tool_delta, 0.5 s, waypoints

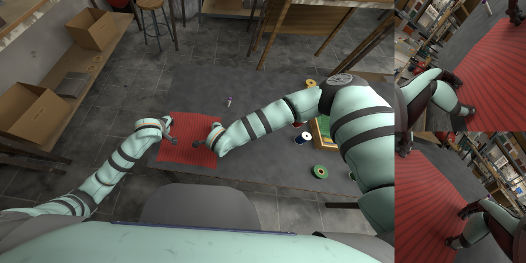R 68 571 263, 0 100 1, 15 -1 99, 53, tips 13 7 104, 17 72 105, 3 73 105. L -128 570 292, 0 100 1, -15 1 -99, 53, tips 13 -7 105, 17 -72 105, 3 -72 105. Base. Camera 583, -1 90 45, 100 1 0

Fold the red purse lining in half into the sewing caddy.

R499499505501500500483t500504501i500495500m500495500 L500500503500500500483t500495500i500505500m500505500 B500500500
